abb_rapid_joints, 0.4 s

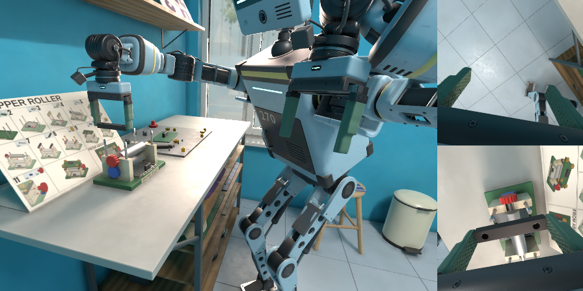R joints 127 3 -88 41 -87 98 -12, 654 -72 200, -1 0 -100, 78 -63 0, 99. L joints 137 85 -75 132 103 -109 48, 350 394 267, 19 8 -98, 1 -100 -8, 110. Torso joints 383. Base. Camera 643 670 370, -39 -86 -32, -91 40 4
T_ROB_R: MoveAbsJ [126.9,2.7,-87.6,41.0,-86.7,98.4,-12.4], vmax, fine, tool0;
T_ROB_R: g_MoveTo 99.2;
T_ROB_L: MoveAbsJ [137.1,85.3,-74.9,132.4,102.7,-109.4,48.2], vmax, fine, tool0;
T_ROB_L: g_MoveTo 110.0;
Set_torso [383.3];
Set_base [0.0,0.0,0.0];

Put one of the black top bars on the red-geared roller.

T_ROB_R: MoveAbsJ [124.2,3.9,-88.3,43.7,-87.6,95.8,-11.2], vmax, fine, tool0;
T_ROB_R: g_MoveTo 89.4;
